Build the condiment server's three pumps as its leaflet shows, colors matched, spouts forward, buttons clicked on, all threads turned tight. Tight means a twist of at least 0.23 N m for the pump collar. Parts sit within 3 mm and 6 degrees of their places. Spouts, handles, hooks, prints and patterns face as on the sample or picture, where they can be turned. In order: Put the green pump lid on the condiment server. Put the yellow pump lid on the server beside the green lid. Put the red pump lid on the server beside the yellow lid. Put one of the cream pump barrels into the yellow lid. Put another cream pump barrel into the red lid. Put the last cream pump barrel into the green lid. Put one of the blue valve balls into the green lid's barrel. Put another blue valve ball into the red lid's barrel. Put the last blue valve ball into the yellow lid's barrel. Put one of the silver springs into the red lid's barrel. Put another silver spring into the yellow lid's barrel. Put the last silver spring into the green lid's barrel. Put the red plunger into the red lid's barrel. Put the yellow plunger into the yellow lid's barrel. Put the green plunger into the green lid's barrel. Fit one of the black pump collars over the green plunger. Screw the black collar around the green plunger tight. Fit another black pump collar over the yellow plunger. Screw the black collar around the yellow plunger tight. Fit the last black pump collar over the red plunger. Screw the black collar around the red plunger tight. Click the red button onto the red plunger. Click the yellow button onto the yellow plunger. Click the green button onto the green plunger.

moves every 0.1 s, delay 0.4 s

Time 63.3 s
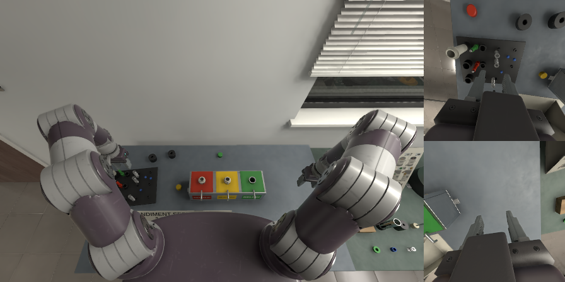C555 R607699330499600501599501490052e590577309 L396697352500600500600500501040e415583318 E500555

L484507502
L494504501
L498501500500500500500
hold
L500499499
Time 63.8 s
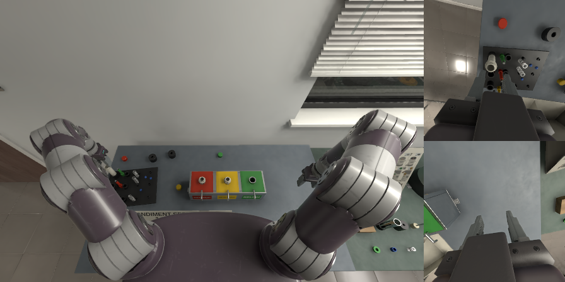C555 R607699330499600501599501490052e590577309 L370699355500600500600500501040e404595317 E500555

hold
hold
L501499500
hold
hold
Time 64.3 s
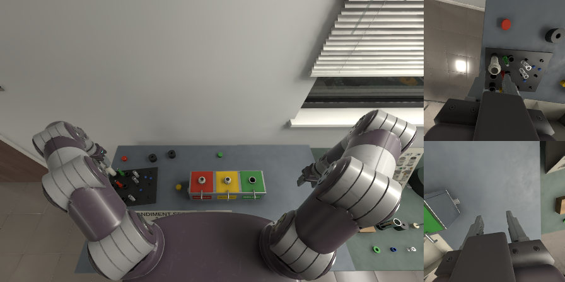C555 R607699330499600501599501490052e590577309 L368701356500600500600500501040e403597317 E500555

L501498499
hold
hold
L500503499
L500507499
L501511499
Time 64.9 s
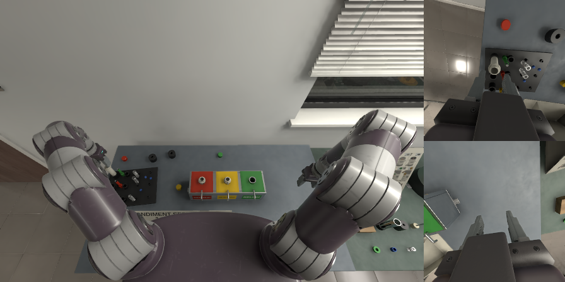C555 R607699330499600501599501490052e590577309 L368701356500600500600500501040e403597317 E500555

L501514500
L501513499
L500508499
L500503499
hold
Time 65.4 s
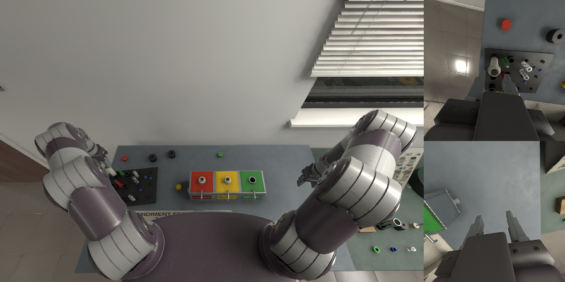C555 R607699330499600501599501490052e590577309 L368703356500600500600500501040e403599318 E500555

hold
L501499499500500500479
hold
hold
L500499499
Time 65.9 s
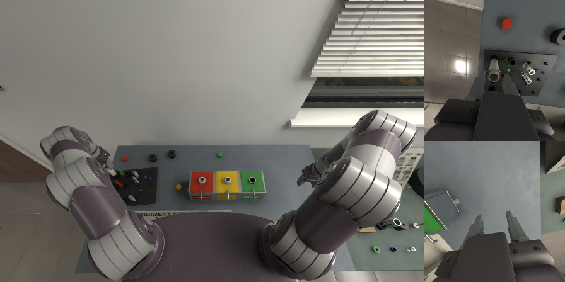C555 R607699330499600501599501490052e590577309 L368708356500600500600500501040e402603318 E500555

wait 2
L500493499
L500485499
L500474499
L501464499
L501455499
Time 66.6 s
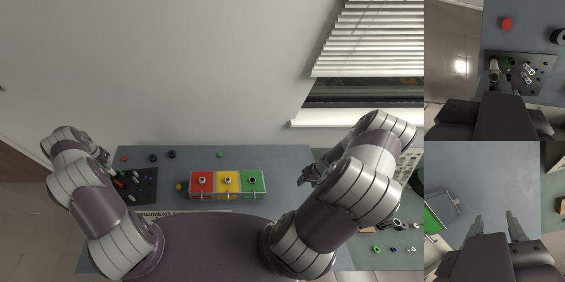C555 R607699330499600501599501490052e590577309 L368708356500600500600500501023e402603318 E500555

L502450499500500500500
L508448498
L517450497
L531459496
L544471495
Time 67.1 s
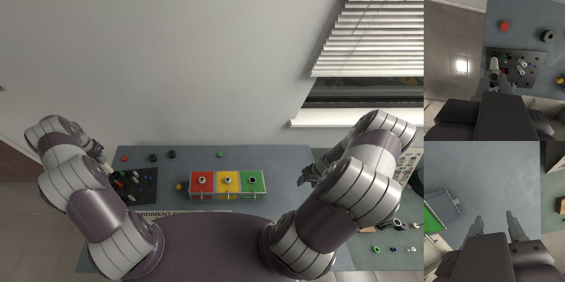C555 R607699330499600501599501490052e590577309 L368690356500600500600500501023e404591316 E500555

L553484494
L557494493
L557498493
L557499493
L557499493
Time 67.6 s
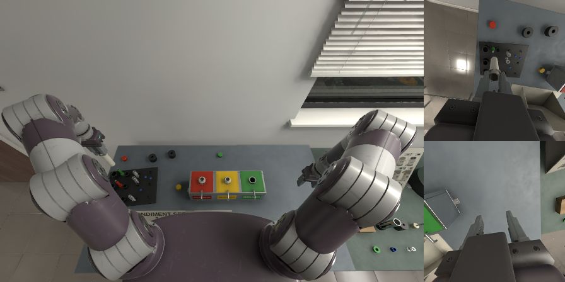C555 R607699330499600501599501490052e590577310 L383670355499600501600501501023e414570312 E500555

L557499493
L558499493
L558499493
L557499493
L557499493
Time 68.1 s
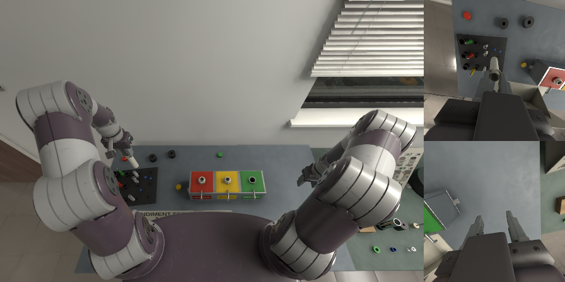C555 R607699330499600501599501490052e590577309 L413669352499600500600501501023e430559310 E500555

L557499494
L557499494500500499500
L557499493
L557499493
L557499493
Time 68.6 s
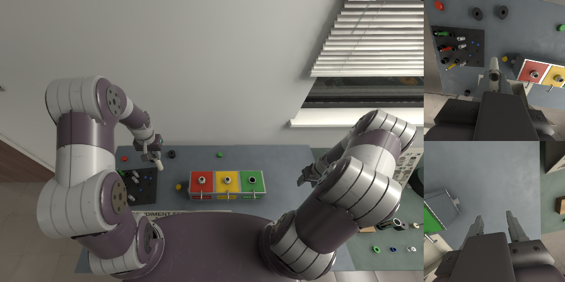C555 R607699330499600501599501490052e589577310 L444669349499600500600501501023e447555309 E500555

L556499493
L556499494500500499500
L556499494
L557499494
L557500493
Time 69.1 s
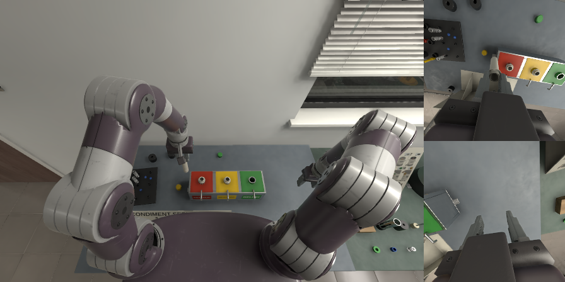C555 R607699330499600501599501490052e589577310 L474668346499600500600501501023e463554307 E500555

L557499493
L557499493
L558499494
L557499494
L557500494
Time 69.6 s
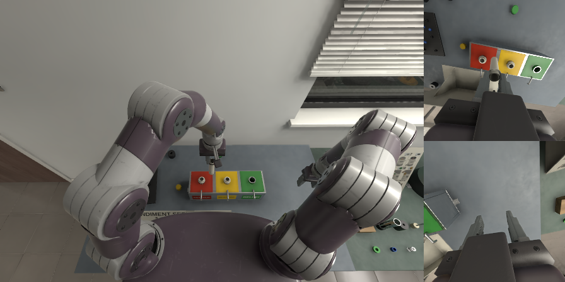C555 R607699330499600501599501490052e589577310 L501668344499600500600501501023e479557306 E500555

L556502494
L550509494
L541516495
L525517496
L511514497
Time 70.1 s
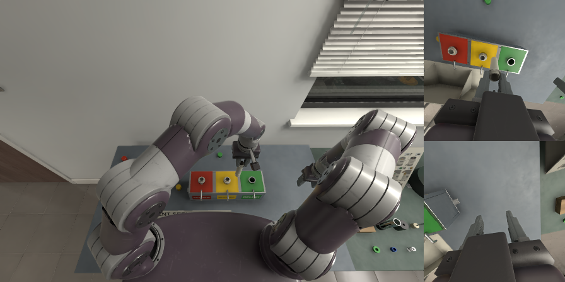C555 R606699330499600501599501490052e589577310 L535668340499600500600501501023e495564304 E500555

L502508499
hold
hold
hold
hold
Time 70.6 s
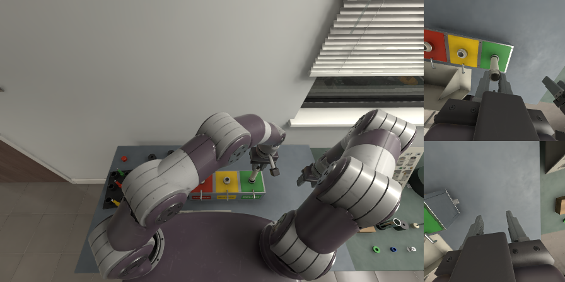C555 R606700330499600501599501490052e588577310 L549675339500600500600500501023e506575305 E500555

hold
hold
L498499498
hold
hold
hold
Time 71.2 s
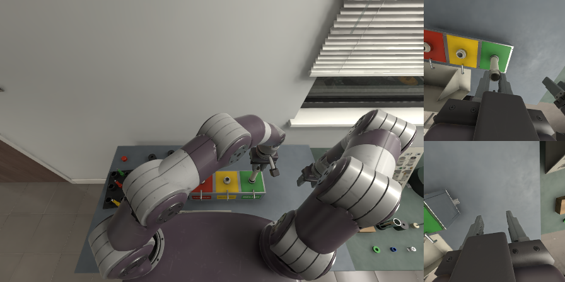C555 R606699330499600501599501490052e589577310 L550676339500600500600500501023e506576305 E500555

L499500498
L500502498
L501504498
L500504498
L499503498
L499504499
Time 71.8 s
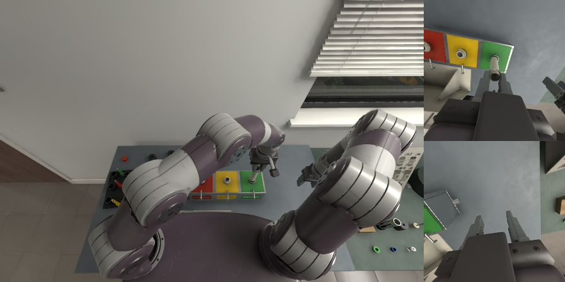C555 R606699330499600501599501490052e589577310 L550676339500600500600500501023e506575305 E500555

L499503499
hold
hold
hold
L499503499
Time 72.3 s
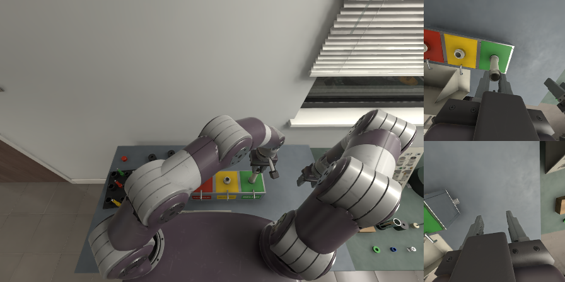C555 R606699330499600501599501490052e589577310 L550679338500600500600500501023e507577305 E500555

L499509499
L499518499
L498525499
L498529499
L499530499
L499530499
L499528499
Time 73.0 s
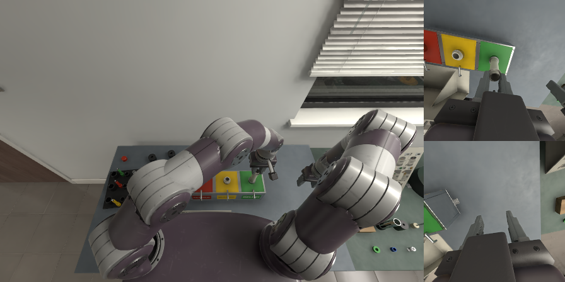C555 R606699330499600501599501490052e589577310 L550683339500600500600500501023e508581306 E500555

L498520499
L498512499501500500517
L499505499
hold
hold
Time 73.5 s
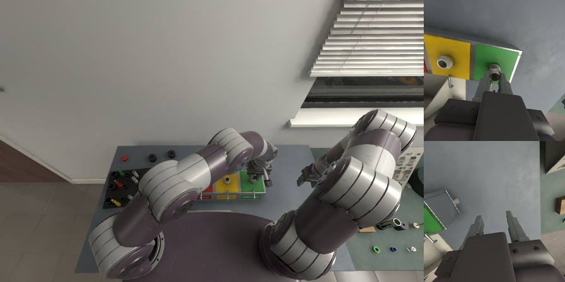C555 R606699330499600501599501490052e589577310 L550700338500600500600500501023e511593308 E500555

hold
hold
hold
hold
L499493499
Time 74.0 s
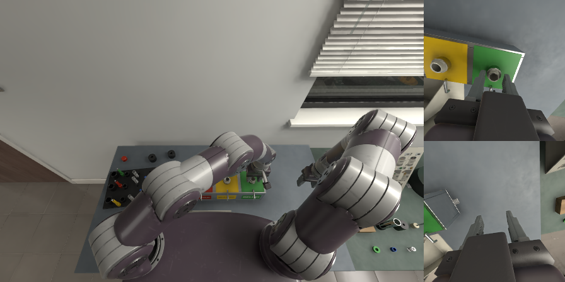C555 R606699330499600501599501490052e589577310 L550703338500600500600500501040e511595308 E500555

L498486499500500500487
L494475500500499500500
L487468500500497500500
L474471502500495500500
L460480503499492500500
L450492504499490500500
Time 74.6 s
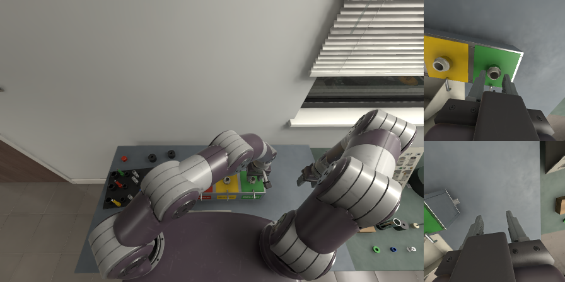C555 R606699330499600501599501490052e589577310 L550700338500600501600500501027e511593308 E500555

L445501505500488500500
L444506505500488501500
L443507505500488501500
L444507505500488501500
L443508505500488501500
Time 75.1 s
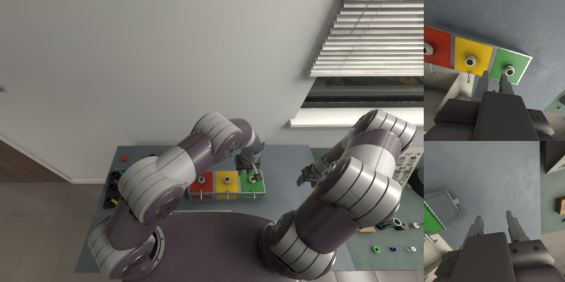C555 R606699330499600501599501490052e589577310 L534689340501600500599499512027e501578309 E500555

L443508505500488501500
L443508505500488500500
L444507505500488500500
L443507505500488501500
L443508505500488501500
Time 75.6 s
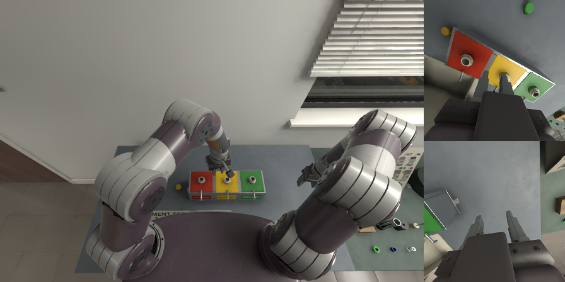C555 R606699330499600501599501490052e589577310 L505693344500600500594500533027e486574315 E500555

L443508505500488501500
L443508505501488501500
L443508505501488501500
L444508506500488501500
L443508506500488501500
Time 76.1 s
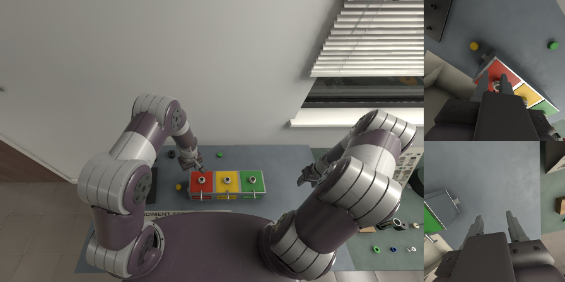C555 R607699330499600501599501490052e589577309 L475697347501600499585500553027e468575322 E500555

L443508506500488501500
L444508505500488501500
L444509505500488501500
L445512506501488501500
L450521505501489501500
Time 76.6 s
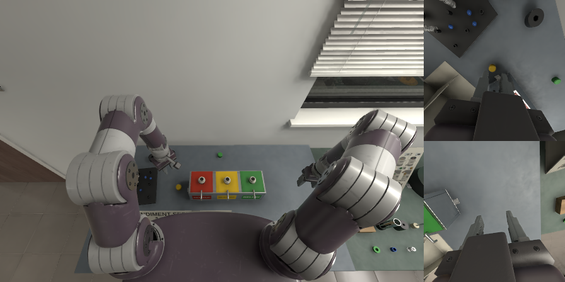C555 R607699330499600501599501490052e590577309 L446701350501600500571500570027e447579325 E500555

L457531504500491501500
L471538503500494501500
L484540501
L493530500501499501500
L498519500
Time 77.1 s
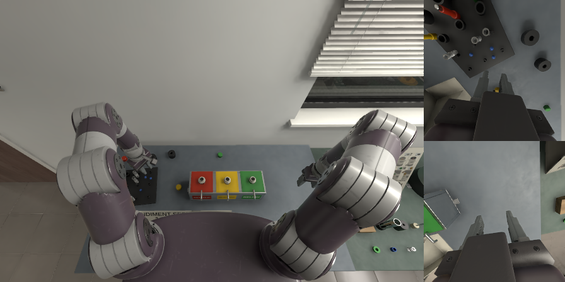C555 R607699330499600501599501490052e590577309 L418708353501600500555500584027e428588326 E500555

L499508499
L500503498
hold
hold
L500499500
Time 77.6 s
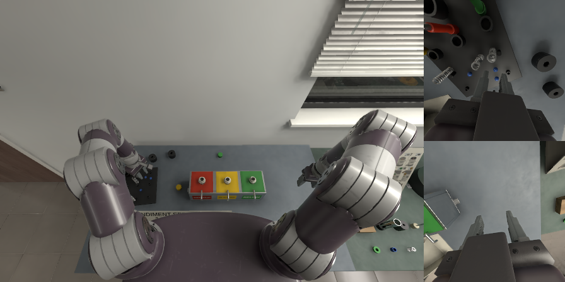C555 R607699330499600501599501490052e590577309 L409725354500600500550500587027e422605327 E500555

hold
L500499500
L501499500
hold
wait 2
L501503500
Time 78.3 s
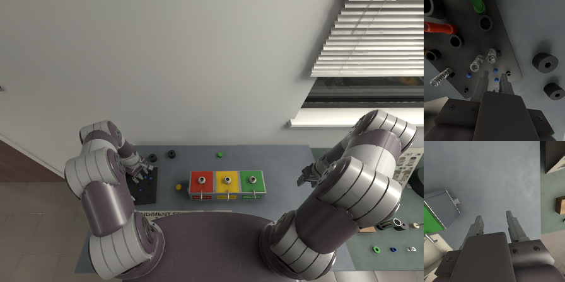C555 R607699330499600501599501490052e590577309 L409726354500600500550500587027e422606327 E500555

L501507501
L501514501
L501518500
L501516499
L501510499
L500505499
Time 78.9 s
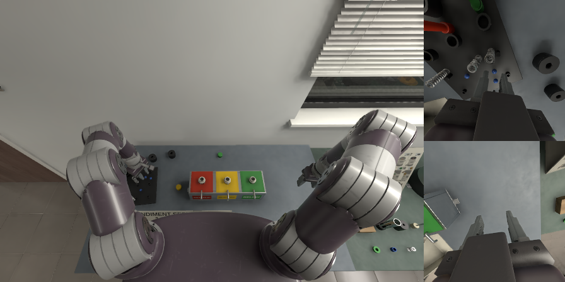C555 R607699330499600501599501490052e590577309 L410728355500600500550500587027e422607328 E500555

hold
hold
L500499499500500500483
hold
hold
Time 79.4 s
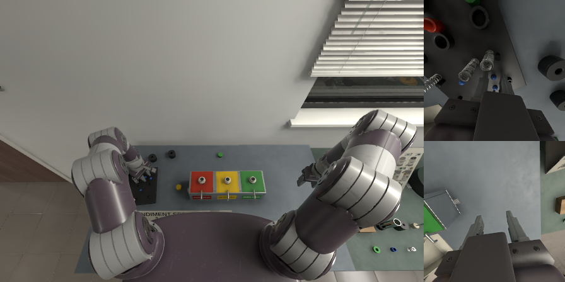C555 R607699330499600501599501490052e590577309 L410735355500600500550500587027e422614328 E500555

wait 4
L500493499
L500486499
L500474500
L500463499
L500453499
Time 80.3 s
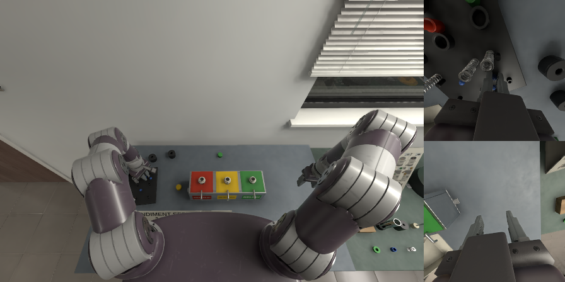C555 R607699330499600501599501490052e590577309 L410735355500600500550500587012e422614328 E500555

L502449499
L509448498499502500500
L518454496499504500500
L531463495499506500500
L542475494500509500500
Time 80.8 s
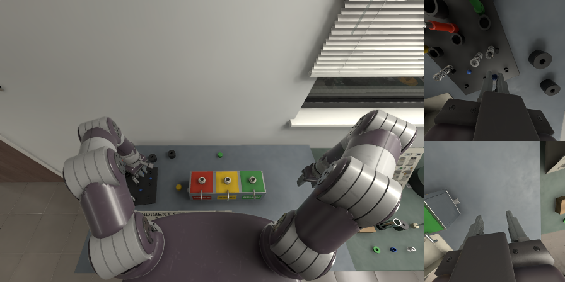C555 R607699330499600501599501490052e590577309 L410720355500600501550500587012e423599327 E500555

L550487493500511499500
L553495493499511499500
Re500500501 L553499493499512499500e536497499
L553499492500512499500
L554499492500512499500
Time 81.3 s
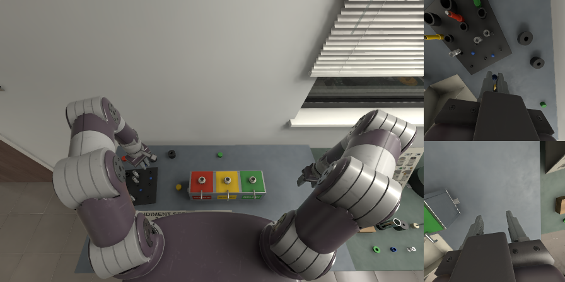C555 R607699330499600501599501490052e590577310 L423698354499600501557500582012e433579323 E500555

L555499492500511499500
L554500492500511499500
L554499493500512499500
L554499493500512499500
L554499493500512499500
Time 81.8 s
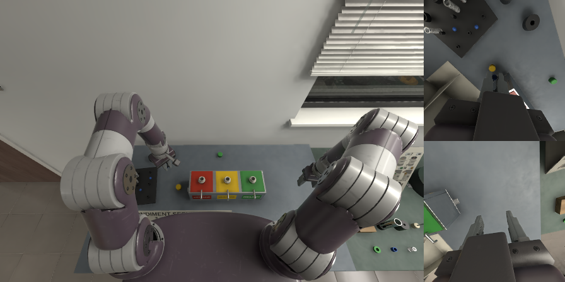C555 R607699330499600501599501490052e590576309 L451696350499600500573500568012e452574323 E500555

L553500493500512499500
L553499493499512499500
L553499493500511499500
L554499492500511499500
L553500492500512499500
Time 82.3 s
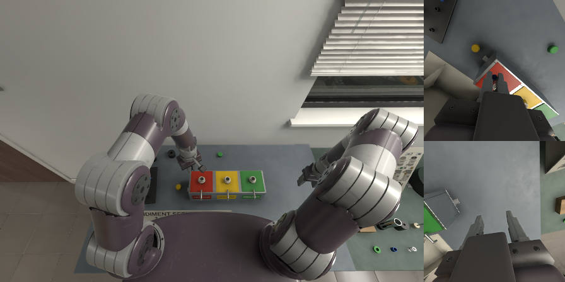C555 R607699330499600501599501490052e589576310 L480696347499600500586501551012e471574320 E500555

L554499493500512499500
L554499493500512499500
L554499493500512499500
L553500493500511499500
L553500493500511498500
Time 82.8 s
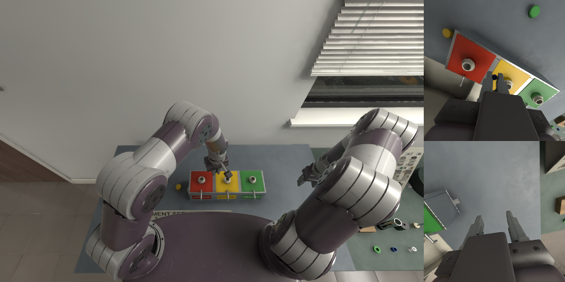C555 R606699330499600501599501490052e589576310 L508696344499600500595501531012e489577315 E500555

L549502493500511498500
L541504494500509499500
L527505496500506499500
L515506497500504499500
L506504499
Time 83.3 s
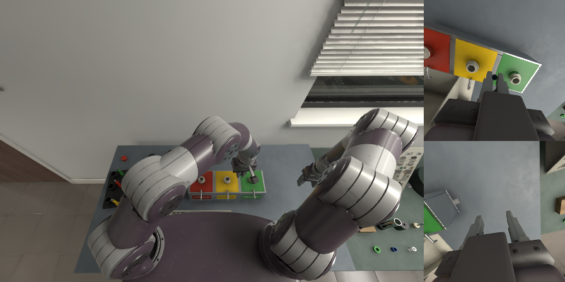C555 R606699330499600501599501490052e589576310 L537696340499600500599501511012e504585310 E500555

hold
hold
hold
hold
hold
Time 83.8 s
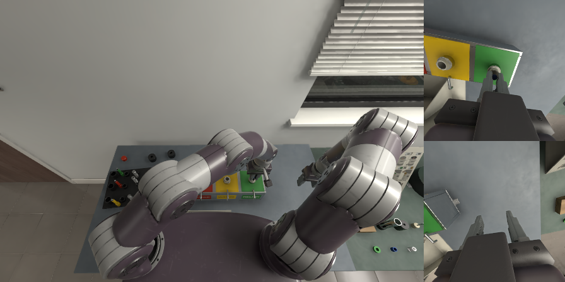C555 R606699330499600501599501490052e589576310 L550698339499600500600501501012e510592308 E500555

L499499498
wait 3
L498501499
L498503499
L498504499
L498503499500500500510
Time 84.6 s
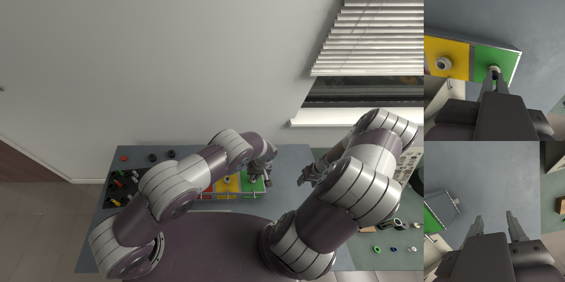C555 R606699330499600501599501490052e589576310 L550699339500600500600500501012e511592308 E500555

hold
L499500499
hold
hold
hold
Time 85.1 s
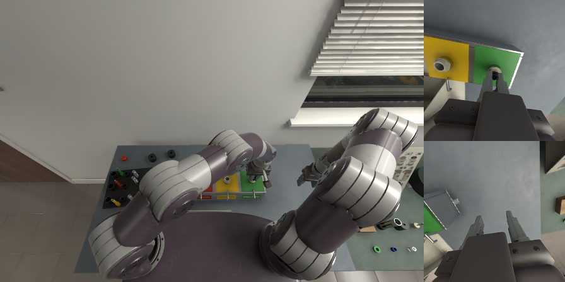C555 R606699330499600501599501490052e589576310 L549700339500600500600500501022e511593308 E500555

L499493499
L497486499
L490483498
L480484498500499500505
L464489499
L451495499500498500500
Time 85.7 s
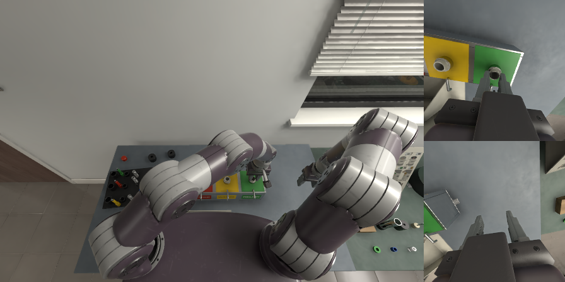C555 R606699330499600501599501490052e589576310 L549700339500600500600500501022e511593308 E500555

L444499498
L443501498500498500500
L442502497500498501500
L443503497500498501500
L442503498499498501500
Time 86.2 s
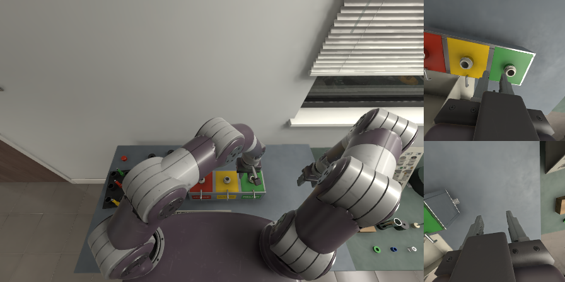C555 R606699330499600501599501490052e589576310 L535694338500600500600500502027e503582309 E500555

L442502498500498501500
L442502498500498501500
L443502498500498501500
L443502498500498501500
L442502498500498500500
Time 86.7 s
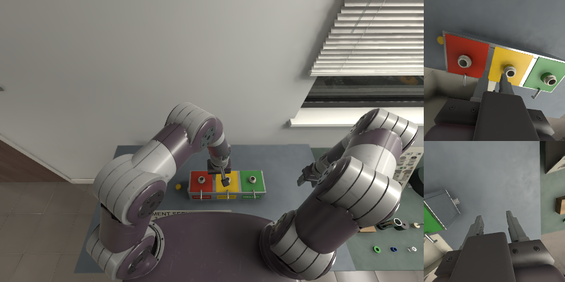C555 R606699330499600501599501490052e589576310 L506695338501600500600499506027e488575313 E500555

L442503499500498500500
L443503499500498501500
L442502498500498501500
L441502498500498501500
L442503498500498501500
